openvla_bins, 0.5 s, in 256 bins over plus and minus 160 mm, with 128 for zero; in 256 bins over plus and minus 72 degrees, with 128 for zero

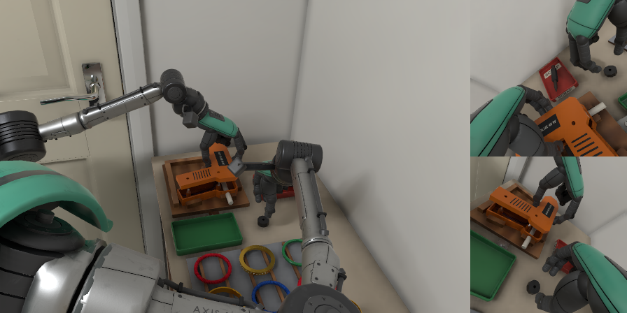R 64 102 894, -4 82 57, -19 -57 80, 35, tips 15 22 124, 23 71 125, 6 72 125, -10 41 65, -21 39 59. L -31 12 992, -4 82 57, -97 11 -22, 46, tips 15 -16 124, 23 -77 125, 6 -77 125, -10 -43 56, -22 -42 51. Base. Camera 659, 3 -81 -58

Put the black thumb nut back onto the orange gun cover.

127 139 134 128 128 128 80 127 125 129 128 130 129 128 129 129 128 127 129 128 127 129 129 133 132 127 130 127 82 128 128 128 128 128 128 128 128 128 128 128 128 128 128 128 128 128 128
